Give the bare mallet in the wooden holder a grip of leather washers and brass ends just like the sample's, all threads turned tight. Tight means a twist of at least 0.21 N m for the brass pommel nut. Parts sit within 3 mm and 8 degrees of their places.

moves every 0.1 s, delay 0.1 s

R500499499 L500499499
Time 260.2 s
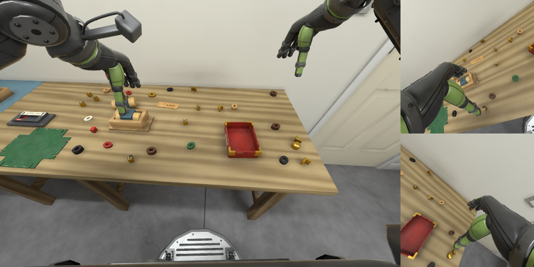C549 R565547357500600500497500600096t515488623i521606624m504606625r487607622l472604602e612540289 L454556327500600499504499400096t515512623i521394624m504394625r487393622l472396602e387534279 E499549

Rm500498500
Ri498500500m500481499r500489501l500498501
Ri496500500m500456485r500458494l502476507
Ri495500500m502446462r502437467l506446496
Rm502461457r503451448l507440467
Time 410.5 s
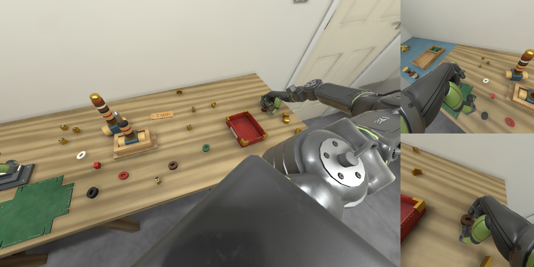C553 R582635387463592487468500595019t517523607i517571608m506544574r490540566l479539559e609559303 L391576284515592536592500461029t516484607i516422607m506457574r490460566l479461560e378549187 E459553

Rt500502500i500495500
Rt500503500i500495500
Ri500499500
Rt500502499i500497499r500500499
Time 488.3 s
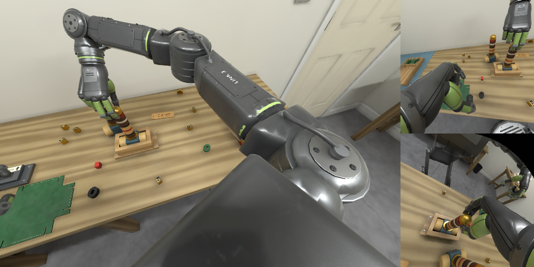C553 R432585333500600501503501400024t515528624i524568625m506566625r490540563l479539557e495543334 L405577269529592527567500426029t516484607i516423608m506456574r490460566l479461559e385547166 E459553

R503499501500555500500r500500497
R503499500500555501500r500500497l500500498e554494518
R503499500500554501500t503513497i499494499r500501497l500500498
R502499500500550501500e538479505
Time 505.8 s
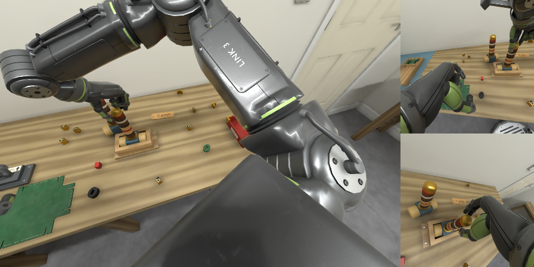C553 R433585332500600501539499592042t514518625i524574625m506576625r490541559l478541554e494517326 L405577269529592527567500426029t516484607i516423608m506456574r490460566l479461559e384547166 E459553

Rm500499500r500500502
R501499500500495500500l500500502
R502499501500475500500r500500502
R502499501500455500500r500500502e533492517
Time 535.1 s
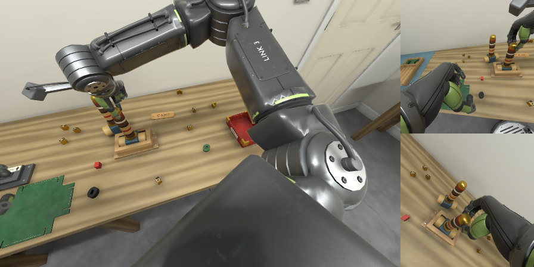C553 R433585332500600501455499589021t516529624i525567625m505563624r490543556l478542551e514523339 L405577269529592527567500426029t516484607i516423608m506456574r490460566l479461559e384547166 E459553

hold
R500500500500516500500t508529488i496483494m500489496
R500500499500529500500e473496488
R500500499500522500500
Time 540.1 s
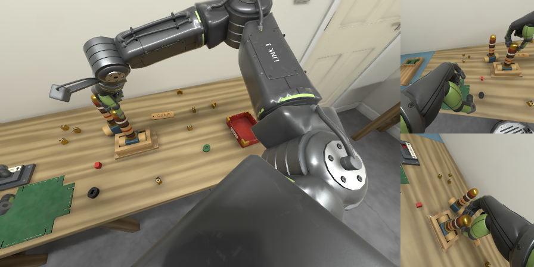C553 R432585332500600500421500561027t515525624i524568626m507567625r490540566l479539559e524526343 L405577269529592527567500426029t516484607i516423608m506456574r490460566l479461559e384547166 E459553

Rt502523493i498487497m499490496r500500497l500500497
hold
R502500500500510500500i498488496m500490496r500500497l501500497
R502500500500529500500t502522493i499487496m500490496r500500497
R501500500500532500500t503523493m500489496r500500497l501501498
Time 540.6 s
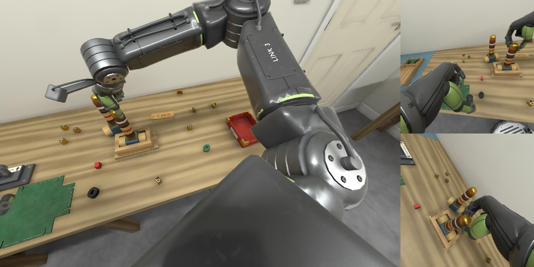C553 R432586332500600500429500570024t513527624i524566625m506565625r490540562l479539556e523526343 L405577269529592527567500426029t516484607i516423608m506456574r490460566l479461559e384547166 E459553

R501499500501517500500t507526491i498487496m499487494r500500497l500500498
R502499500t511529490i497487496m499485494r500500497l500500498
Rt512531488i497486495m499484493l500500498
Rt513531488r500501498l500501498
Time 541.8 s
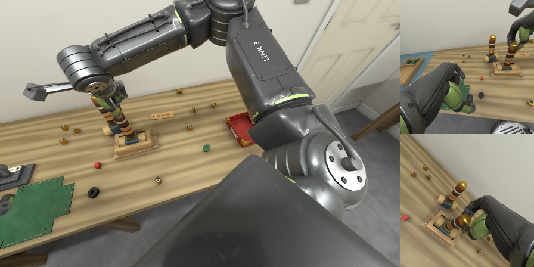C553 R433585332500600500453500588021t512528624i524566625m506564624r490542556l478542551e514523339 L405577269529592527567500426029t516484607i516423608m506456574r490460566l479461559e384547166 E459553

R501500499500501500500
Rt514530488i497482494m499487495
hold
R501499499500504500500
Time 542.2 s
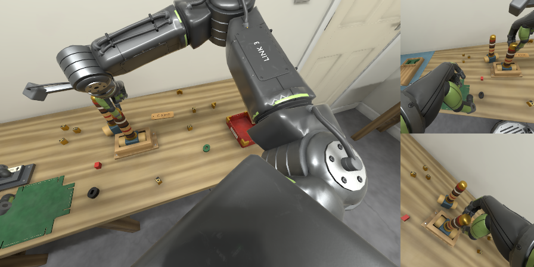C553 R433585332500600500454500589021t513528624i524566625m506563624r490543556l478542551e514523339 L405577269529592527567500426029t516484607i516423608m506456574r490460566l479461559e384547166 E459553

R500500499500506500500
R500500499
Rt514531488m499489495
R501500499500502499500
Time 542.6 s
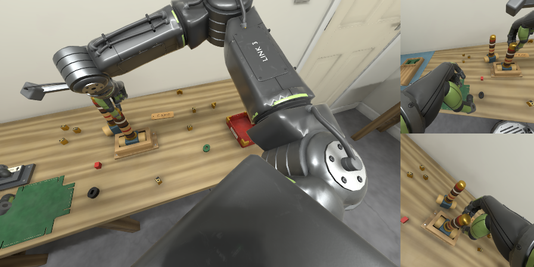C553 R432585332500600500457499591021t513528624i525566625m506563624r490543556l478542551e513523339 L405577269529592527567500426029t516484607i516423608m506456574r490460566l479461559e384547166 E459553

hold
R501500500500501500500t515530487i496481493
hold
Rt512523492i497485495m501492497
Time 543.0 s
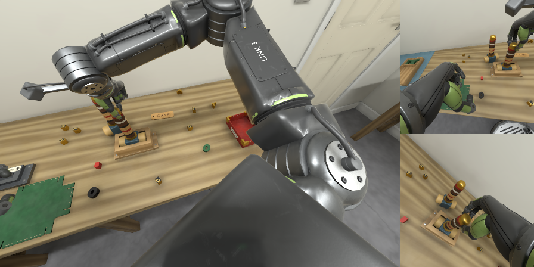C553 R433585332500600501458500591020t513529624i525567626m505562624r490543556l478542551e513523339 L405577269529592527567500426029t516484607i516423608m506456574r490460566l479461559e384547166 E459553

Rt504508498i499495499m500497499
Rt500499500i500501500m500501500
Rt500497500i500503500m499503500
Rt501496500i500505500m500505500
R501499499t502489500i500510499m500513500r500498504l501498503
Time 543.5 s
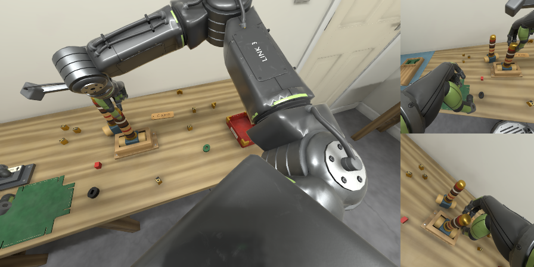C553 R433586332500600500458500591026t512526624i525569626m504565624r490543556l478542551e513523339 L405577269529592527567500426029t516484607i516423608m506456574r490460566l479461559e384547166 E459553

Rt503489501i499507500m501513501r500499504l500499503
Rt502494501m501507501r500498507l500499504
Rt501500500i499500500l500499502
Ri499499500m501499500r500500503l500500502
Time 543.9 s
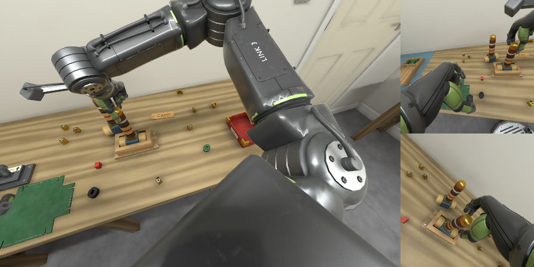C553 R433586332500600500459500591047t514515625i524577626m505577625r490541562l478541555e513523339 L405577269529592527567500426029t516484607i516423608m506456574r490460566l479461559e384547166 E459553

Rr500500502l500500502
Rr500500502
R501499500l500500502
R501499500500498500500i500499500r500500501l501499503
R502499500499488500500t501505500i500497500m500498500l501499501
R502499501499479500500t500500501i500499500m500500501l501499501
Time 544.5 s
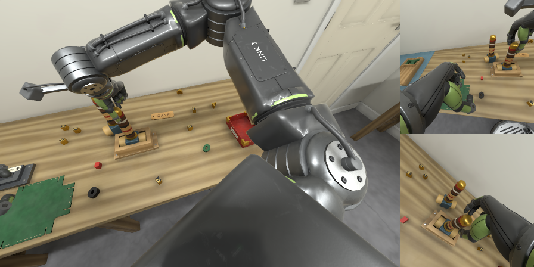C553 R432586332500600500458500591044t515517624i524576625m506576625r490540565l478540559e513523339 L405577269529592527567500426029t516484607i516423608m506456574r490460566l479461559e384547166 E459553

R503499501500484501500t500500501m500499500
R502498500500494501500t500499500
hold
hold
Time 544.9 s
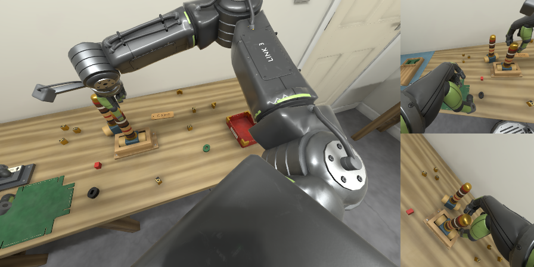C553 R433585332500600500440500580042t515518625i524575625m506575625r490540566l479539559e518525341 L405577269529592527567500426029t516484607i516423608m506456574r490460566l479461559e384547166 E459553

hold
hold
Rt500505500i500495500m500495500
hold
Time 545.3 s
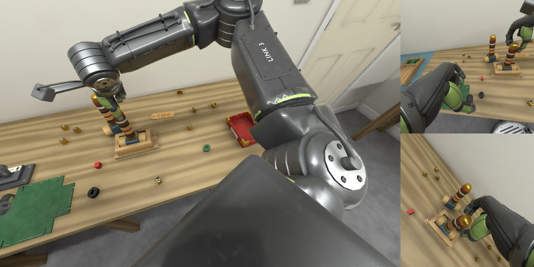C553 R433585332500600500440500580041t515519624i524575625m506575625r490540566l479539559e518525341 L405577269529592527567500426029t516484607i516423608m506456574r490460566l479461559e384547166 E459553

Rt500505500i500495500m500495500
Rt500504500i500495500m500495500
Rt500504500i500495500m500495500
Rt500504500i500494500m500495500
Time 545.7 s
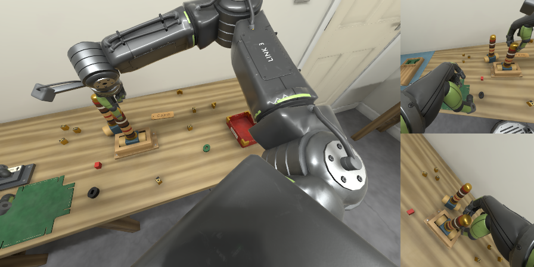C553 R433585332500600500440500580028t515525624i524568626m506568625r490540566l479539559e518525341 L405577269529592527567500426029t516484607i516423608m506456574r490460566l479461559e384547166 E459553

Rt500505499i500497499m500498499
Rt501517495i499491497m500493497r500500498l500500498
Rt503529490i498486495m500488495r500500497
Rt504531488i497484495m499486494r500500497l501500497
R501499500500510500500t504531488i497483495m499485494r500500497e491496496
R501499500500529500500i498482494r500500497l501501498
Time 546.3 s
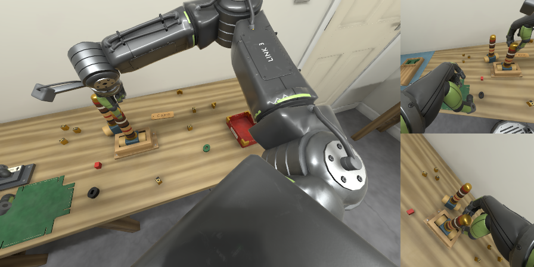C553 R433585332500600500440500580023t515528624i524566625m506566625r490540563l479539557e518525341 L405577269529592527567500426029t516484607i516423608m506456574r490460566l479461559e384547166 E459553

R501499500501531500500i498482494r500500497l500500498
R501499499501517500500t508531488r500500497l500500498
R502499500
Rt513531488i496485495m500485494r500501497l500501498
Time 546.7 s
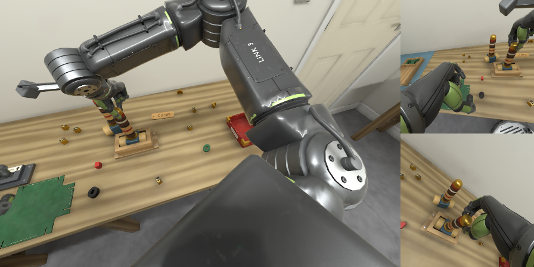C553 R433585332500600500470499595022t509528624i525564625m506565625r490540560l479539554e511524338 L405577269529592527567500426029t516484607i516423608m506456574r490460566l479461559e385547166 E459553

hold
R502499500500503499500e496497497
R501499500500508499500t513531487r499501499l500501499e492496495
R502499500500509500500
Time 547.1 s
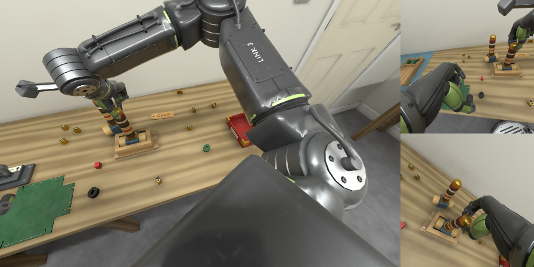C553 R433585332500600500472500596022t511528624i525565625m507566625r491541557l479540552e510523337 L405577269529592527567500426029t516484607i516423608m506456574r490460566l479461559e384547166 E459553

hold
Ri496484495m499484493r500502499l500501499
hold
Rt513531488
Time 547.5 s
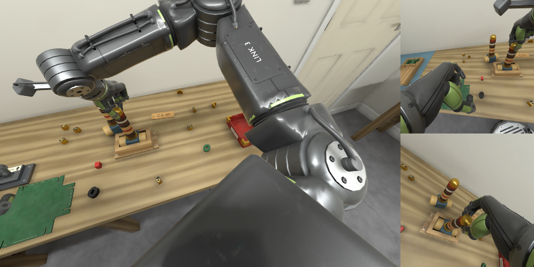C553 R433585332500600500479500598022t512528624i525564625m507566625r490542556l478542551e508522337 L405577269529592527567500426029t516484607i516423608m506456574r490460566l479461559e385547166 E459553

R502500500499503500500
R502500500499505500500
R502500500500505500500
hold
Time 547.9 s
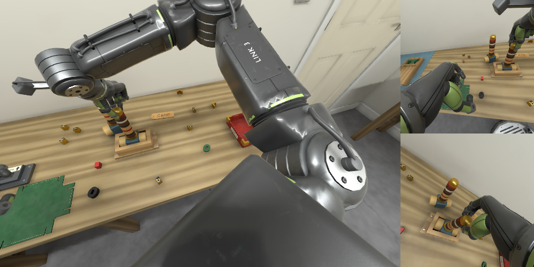C553 R433585332500600500481500598022t513528624i525564625m507566625r490543556l478542551e508523336 L405577269529592527567500426029t516484607i516423608m506456574r490460566l479461559e384547166 E459553

R502500500500502500500t513532487i496484494m499483493
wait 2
Rt507517496i498492498m499491497
Rt499500500i500500501m500499500
Rt500498500i500502500m500502500
Rt500497500i500504500m500504500
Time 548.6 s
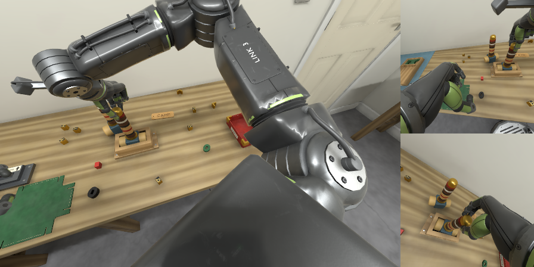C553 R433585332500600500484500599024t512526624i525565626m507567625r490543556l478542551e507523336 L405577269529592527567500426029t516484607i516423608m506456574r490460566l479461559e384547166 E459553

Rt501491500i500510499m500510500r500499502l500499501
Rt502490500i500511499r500496504l501497503
Rt502494500i499507500m500505500r500499505l500499504
R501498500r500499503l501498504
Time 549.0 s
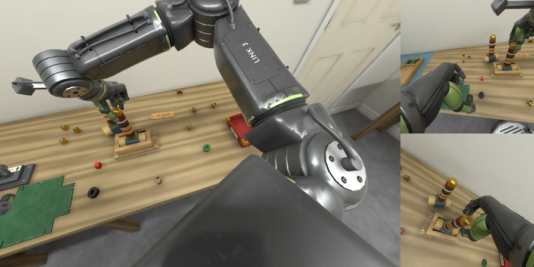C553 R433586332500600500484500599042t513518624i525575625m507576626r490541558l478541552e507523336 L405577269529592527567500426029t516484607i516423608m506456574r490460566l479461559e384547166 E459553

Rt501501500i499499500r500501504l501499505
Ri499499500
Rr500500503
Rl500500502
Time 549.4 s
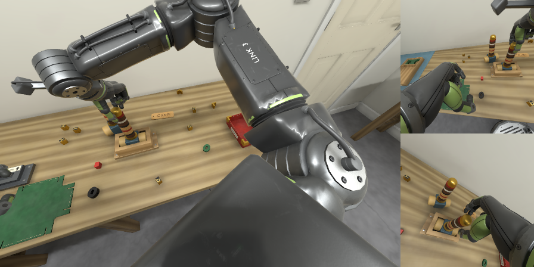C553 R433585332500600500484500599045t515517624i524576625m507577626r490541563l479539558e507523336 L405577269529592527567500426029t516484607i516423608m506456574r490460566l479461559e384547166 E459553

Rr500500502
Rr500499501
Rr500499501
R502496500t500488500i500512500m499511500
R502490500t500482500i500518500m499517500
R503484499
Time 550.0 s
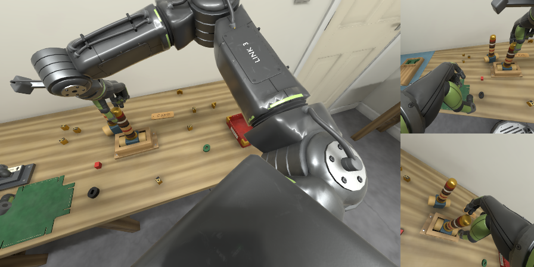C553 R433584332500600500484500599057t515511624i524584626m506583626r490540566l479539560e507522336 L405577269529592527567500426029t516484607i516423608m506456574r490460566l479461559e384547166 E459553

R505479498
R510475496500498500500
R516473493500496500500
R522474491500495500500m500501500e521484500
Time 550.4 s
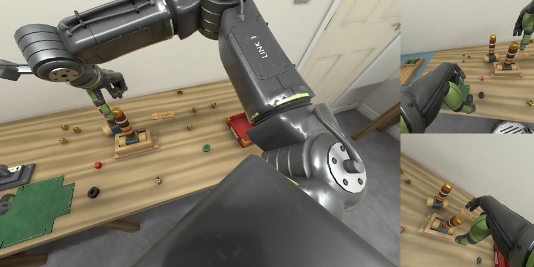C553 R436575331500600500482500598079t515499624i524594626m506594626r490540566l479539560e510519336 L405577269529592527567500426029t516484607i516423608m506456574r490460566l479461559e385547166 E459553

R527476488500494500500
R532480486499493499500
R535486485499493499500
R536491484500492500500
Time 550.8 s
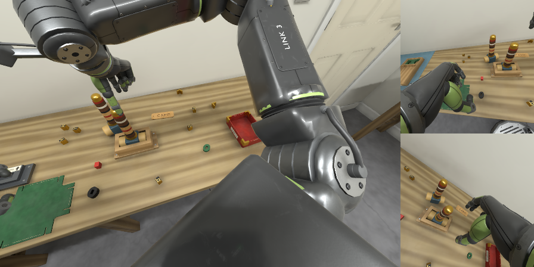C553 R447566326500600500473500596080t515499624i524594626m506594626r490540566l479539560e521513337 L405577269529592527567500426029t516484607i516423608m506456574r490460566l479461559e384547166 E459553

R537493483500492500500
R536495484500492500500e531498502
R532496486499493500500e528499501
R525497489499495499500e521500501
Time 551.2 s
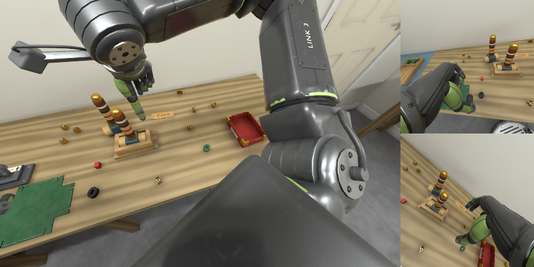C553 R463563319499600501461499592080t515499624i524594626m506594626r490540566l479539560e534512338 L405577269529592527567500426029t516484607i516423608m506456574r490460566l479461559e384547166 E459553

R517498492500496499500e514500500
R510499496
R504499498
hold
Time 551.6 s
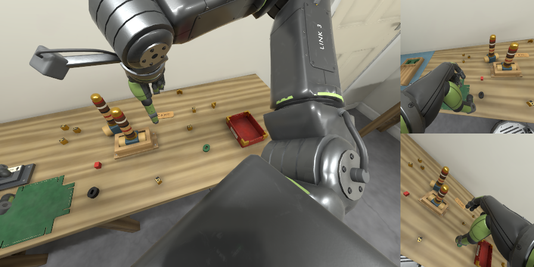C553 R469563316500600500457500590080t515499624i524594626m506594626r490540566l479539560e541512339 L405577269529592527567500426029t516484607i516423608m506456574r490460566l479461559e384547166 E459553

hold
hold
hold
hold
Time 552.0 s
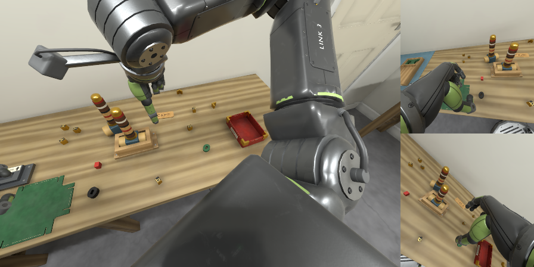C553 R469563316500600500457500590080t515499624i524594626m506594626r490540566l479539560e541512339 L405577269529592527567500426029t516484607i516423608m506456574r490460566l479461559e384547166 E459553

hold
hold
hold
hold
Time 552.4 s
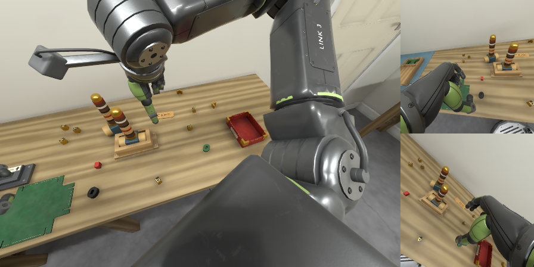C553 R469563316500600500457500590080t515499624i524594626m506594626r490540566l479539560e541512339 L405577269529592527567500426029t516484607i516423608m506456574r490460566l479461559e384547166 E459553

done
